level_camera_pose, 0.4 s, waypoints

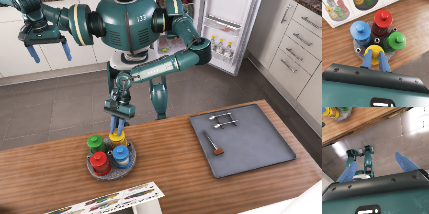R -424 456 686, 0 100 0, -99 0 -10, 110. L -189 670 488, -22 83 -51, -92 0 40, 20. Base. Camera 785, -1 73 68, 100 2 0
R394614421500600500401500490110 L453667372478583449408500540020 B500500500

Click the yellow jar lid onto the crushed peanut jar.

L453667372478583449408500540000
